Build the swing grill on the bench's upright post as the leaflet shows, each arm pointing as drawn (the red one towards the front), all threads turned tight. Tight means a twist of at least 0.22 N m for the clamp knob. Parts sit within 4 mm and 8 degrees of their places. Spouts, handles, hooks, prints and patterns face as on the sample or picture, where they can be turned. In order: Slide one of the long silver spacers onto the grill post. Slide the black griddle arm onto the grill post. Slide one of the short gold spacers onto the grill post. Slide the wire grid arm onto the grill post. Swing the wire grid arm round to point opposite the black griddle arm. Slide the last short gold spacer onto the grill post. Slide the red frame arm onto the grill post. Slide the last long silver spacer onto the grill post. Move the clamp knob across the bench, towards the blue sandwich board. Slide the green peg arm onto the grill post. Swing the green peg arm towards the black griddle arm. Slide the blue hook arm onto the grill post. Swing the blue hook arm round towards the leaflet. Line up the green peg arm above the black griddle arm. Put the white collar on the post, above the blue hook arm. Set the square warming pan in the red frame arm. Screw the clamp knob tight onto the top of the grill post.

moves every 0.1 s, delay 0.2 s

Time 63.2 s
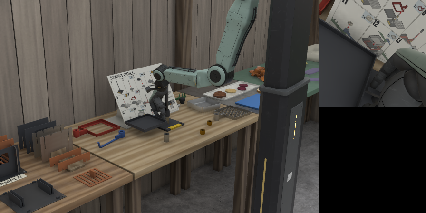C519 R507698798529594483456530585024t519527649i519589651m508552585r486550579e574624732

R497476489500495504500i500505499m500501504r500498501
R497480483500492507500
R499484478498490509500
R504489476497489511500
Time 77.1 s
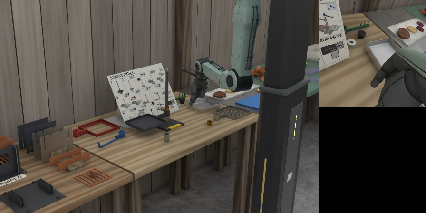C519 R553688827474597495536514592028t520523649i520589650m508553589r486548580e593627720

R513502503497517497500
R513502503497518498500
R513502503497518498500
R513503502496517498500
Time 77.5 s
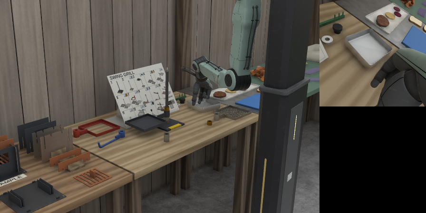C519 R559689828477597497560516578028t520523649i520589650m508553589r486548580e591627724

R513502503496517498500
R513502504497517499500
R513503503497517499500
R513503503496517499500
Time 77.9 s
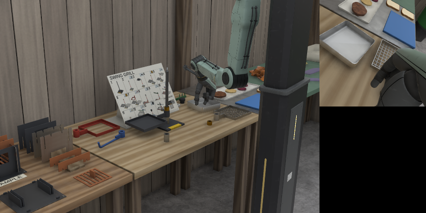C519 R565690829478598498577518561028t520523649i520589650m508553589r486548580e589626728

R513502503496517500500
R513502503496517500500
R513503503497517500500
R513503503497517500500
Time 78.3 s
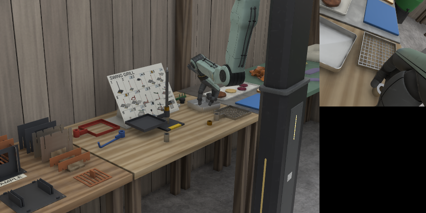C519 R571691830478597499592521534028t520523649i520589650m508553589r486548580e587625737

R513502503496517500500
R513503502496517500500
R513503502497517501500
R514503502497517502500
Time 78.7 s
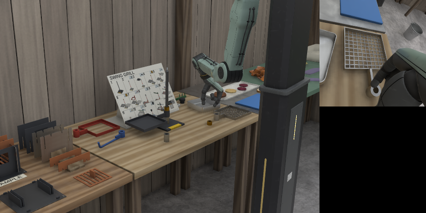C519 R576692831477597500597523511028t520523649i520589650m508553589r486548580e586623742

R514503503497517501500
R513503502497517501500
R513503502497517502500
R513503502497517502500
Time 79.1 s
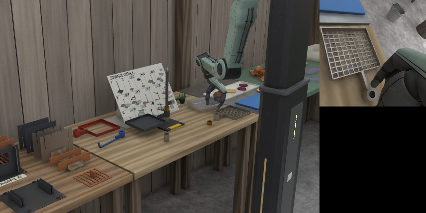C519 R582694832475597502596525484028t520523649i520589650m508553589r486548580e587621749

R514503502497517502500
R513503502498517503500
R513504502498516503500
R513504501498516502500
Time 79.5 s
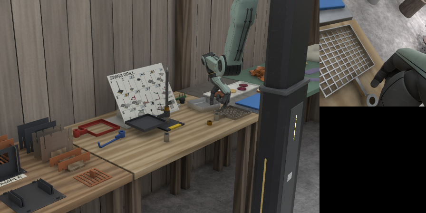C519 R588695833473596505587526458028t520523649i520589650m508553589r486548580e588619756

R512503501499515502500
R510503501499513502500
R507501501499509502500
R504501500499505501500
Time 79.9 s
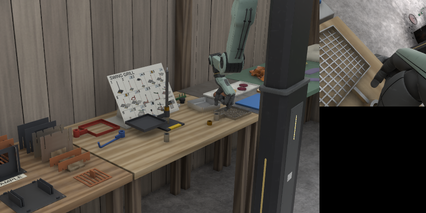C519 R594697834471595510571529435028t520523649i520589650m508553589r486548580e592616761

hold
R500500500500501500500
hold
hold
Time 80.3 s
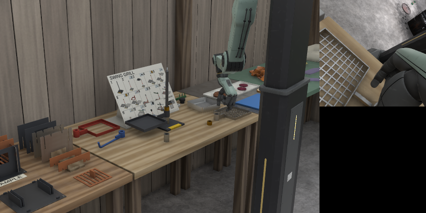C519 R596698834470595511566529430028t520523649i520589650m508553589r486548580e593616762

R501503500499499499500t500504500i500496500
R501506500498499498500t500505500i500494500
R500510502498500497500t500505500i500494500
R500513502497500497500t499504500i500494500
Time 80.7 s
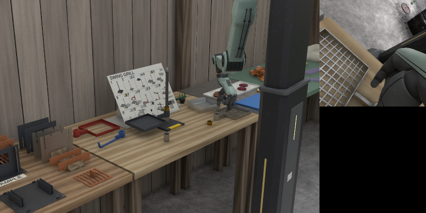C519 R596698834471595511566528430027t520524649i520588650m508553589r486548580e593615763

R501516501497500497500t500504500i501494500
R501517502498500497500t500504500i501494500
R500514501t500505500i501494500
R500510500t500505500i500494500
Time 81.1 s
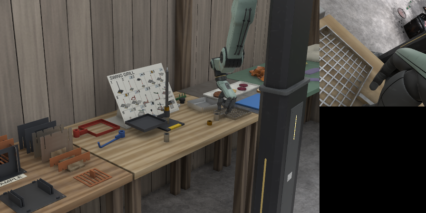C519 R597705835475597506567522429016t520531649i521580650m508553589r486548580e591610771

R500507499t499505500i500494500
R500505499t500505500i501494500
Rt500505500i501494500
Rt500505500i501494500
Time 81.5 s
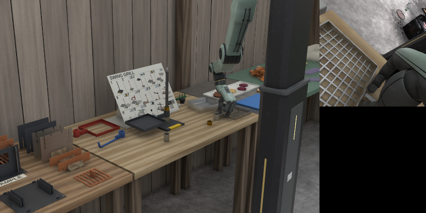C519 R597710835476597506567521429007t519536649i521573651m508553589r486548580e591609774

Rt500505500i501494500
R500500500t500501500i500495500
Rt501510496i501491496m500500499r500500499
Rt503525491i504477489m500500496r500500497
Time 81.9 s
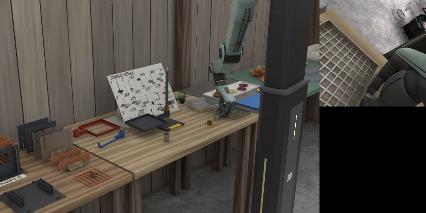C519 R597710835476597506567521429000t519540649i522566651m508553589r486548580e591609774

Rt505538483i507466480r500500496
Rt504538482i507465480m500500496
Rt504538482i507464480m500500496r500500497
Rm500500496r500500497
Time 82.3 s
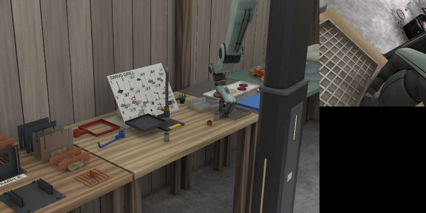C519 R597710835476597506567521429000t520543648i523564650m508553586r486548576e591609774

R500499501m500500496r500500497
Ri508464479m500500496r500501497
R500499501r500501497
Rm500500497r500501497
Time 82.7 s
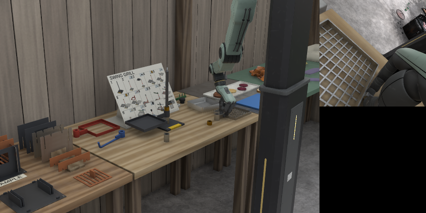C519 R597710835476597506567520429000t519543648i522564650m508553581r486548573e591608774

hold
Rm500501497r500501498
Rr500499508
Rr499499508
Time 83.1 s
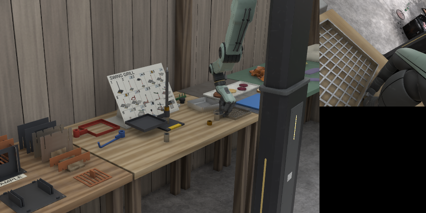C519 R597710835476597506567520429000t519543648i522564650m508553578r486550570e591608775

Rr499500508
Rr500501508
Rr500501508
Rr500502508
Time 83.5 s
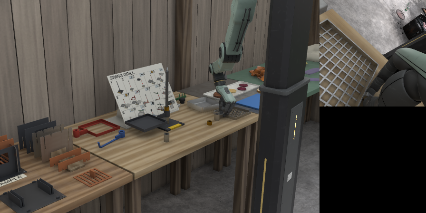C519 R597710835476597506567520429000t519543648i522564650m508554576r486549578e591608775

Rr500501508
Rr500500506
hold
hold
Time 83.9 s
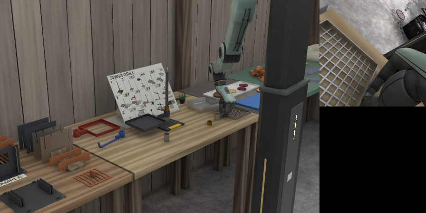C519 R597710835476597506567520429000t519543648i522564650m508554576r486550589e591608775

Rr500497503
Rr500499504
Rr500499505
Rr500499505
Rr500499505
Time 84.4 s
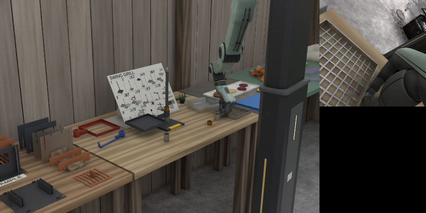C519 R597710835476597506567520429000t519543648i522564650m508554576r486548595e591608775

Rr500499505
Rr500499505
hold
hold
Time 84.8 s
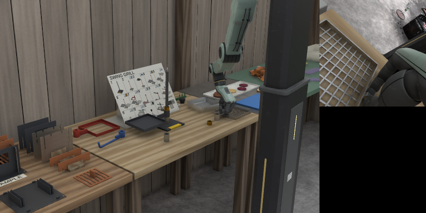C519 R597710835476597506567520429000t519543648i522564650m508554576r486547601e591608775

Rr500500505
hold
Rr500500505
Rr500500505
Rr500500505
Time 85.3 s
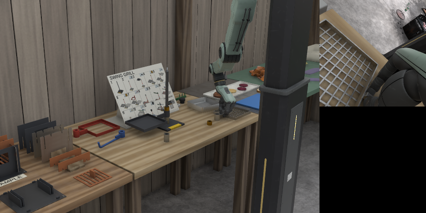C519 R597710835476597506567520429000t519543648i522564650m508554576r486546607e591608775

Rr500500505
Rr500500505
hold
hold
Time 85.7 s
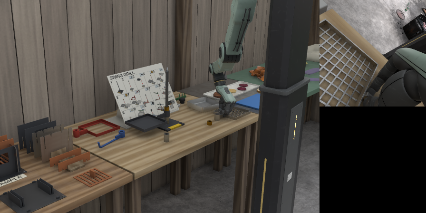C519 R597710835476597506567520429000t519543648i522564650m508554576r486546613e591608775

Rr500501505
hold
Rr500502505
Rr500502505
Rr500502505
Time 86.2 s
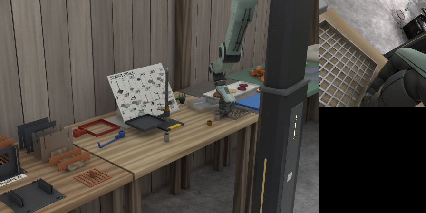C519 R597710835476597506567520429000t519543648i522564650m508554576r486547621e591608775

Rr500502505
hold
hold
hold
R500498500
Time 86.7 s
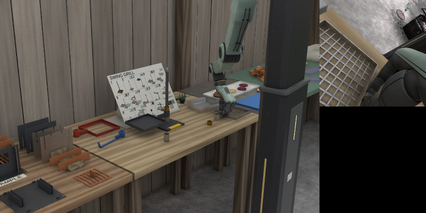C519 R597710835476597506567520429000t519543648i522564650m508554576r486550628e591608775

R500496500
R500493500
R500491500501500501500
R500489500502500501500r500502504
R500486500502500501500r499502504
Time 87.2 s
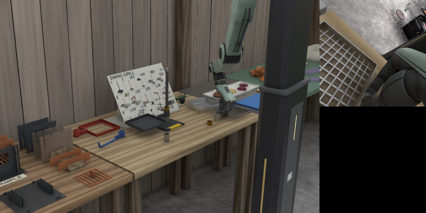C519 R597708835476597506567521429000t519543648i522564650m508554576r486550628e591609774

R500484499503500501500
R501482499504500501500r499503505
R501485499504500501500r499504505
R501488500r500506506
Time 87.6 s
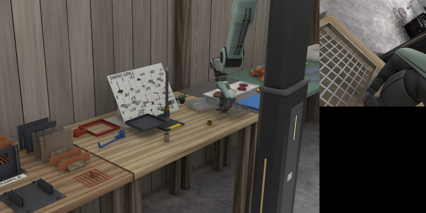C519 R596703835474596508567524430000t519544648i522564650m508554576r485550630e592612768

R501492500502501500500
R500494500
hold
hold
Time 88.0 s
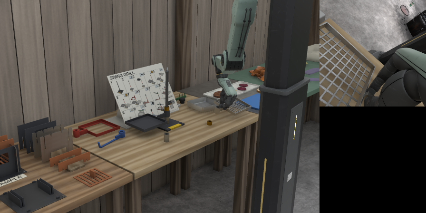C519 R597699835473595511566527430000t519544648i522564650m508554576r486553634e593615764

hold
hold
hold
R501499500
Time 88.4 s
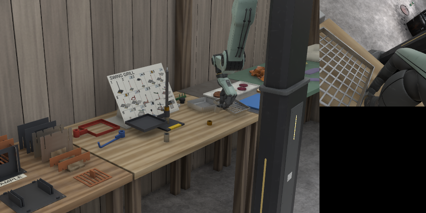C519 R597698835473595511566527430000t518545648i522565650m508554576r486554635e593615764

hold
R500498499
hold
hold
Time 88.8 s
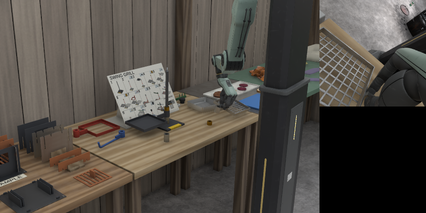C519 R597699835473595511566527430000t518545648i522565650m508554576r486554635e593615764

R500497499501498499500
R500495498501495499500
R499492496501491499500
R499489494501488498500
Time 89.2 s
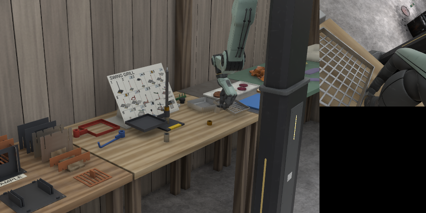C519 R596698835472596510568527432000t518545648i522565650m508554576r486554635e592616762

R499487492500484498500
R498486492500482498500
R498485491501482498500
R498485491501482498500
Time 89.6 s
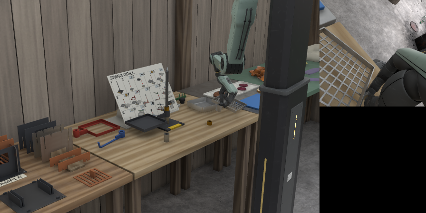C519 R596694832472596504581526447000t518545648i522565650m508554576r486554635e592618758

R498485491501482498500
R497485492501482499500
R497484492501482499500
R497484492501482498500
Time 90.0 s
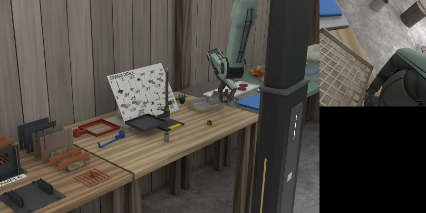C519 R595688828474597497593524472000t518545648i522565650m508554576r486554635e591621750

R497484492501481498500
R497484492501482499500
R497484492501482499500
R497484492501482499500
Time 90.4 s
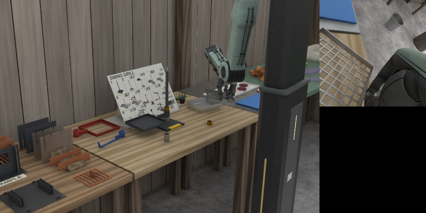C519 R594682824479597489598522499000t518545648i522565650m508554576r486554635e590623742

R496483492502482499500
R495483492502482499500
R495483492501482499500
R495483492501482499500
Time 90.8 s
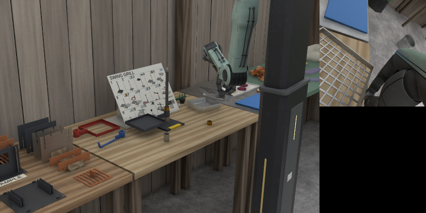C519 R592675820484598485594519527000t518545648i522565650m508554576r486554635e591625734

R495483493502481500500
R494483493502481500500
R494483492502482500500
R494483492502482500500
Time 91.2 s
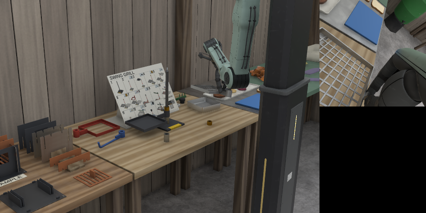C519 R590667817492598482581517556000t518545648i522565650m508554576r486555635e592627725

R493483492501482500500
R492483493501482500500
R492483493502482501500
R491483493502482501500
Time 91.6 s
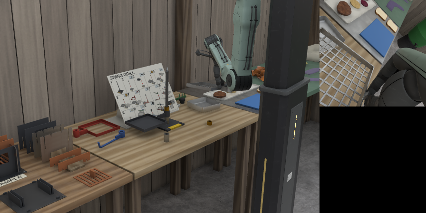C519 R587661814498598481565515574000t518545648i522565650m508554576r486555635e593627721

R491483492501482500500
R491483492501482501500
R490483493502482501500
R489484493502482501500
